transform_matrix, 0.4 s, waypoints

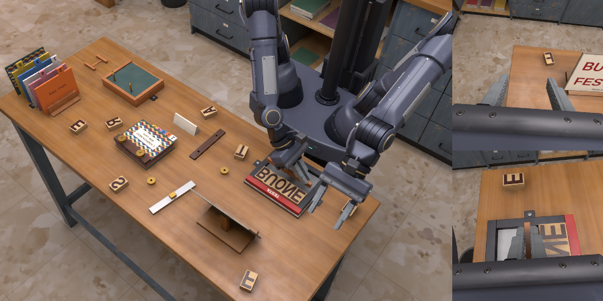R 356 155 65, 0 67 -74, 100 1 0, 9. L 525 300 218, 71 0 -71, 0 -100 0, 61. Base. Camera 1108 480 1143, -49 -41 -77, -64 76 0
right matrix: -0.010 1.000 -0.004 0.356 0.739 0.010 0.674 0.155 0.674 0.004 -0.739 0.065; gripper: 0.009
left matrix: 0.706 0.004 0.708 0.525 0.005 -1.000 0.000 0.300 0.708 0.004 -0.706 0.218; gripper: 0.061
base: 0.000 0.000 0.000

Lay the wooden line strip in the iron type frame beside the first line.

right matrix: -0.004 1.000 0.001 0.357 0.764 0.002 0.645 0.156 0.645 0.003 -0.764 0.053; gripper: 0.000
left matrix: 0.706 0.004 0.708 0.525 0.005 -1.000 0.000 0.301 0.708 0.004 -0.706 0.218
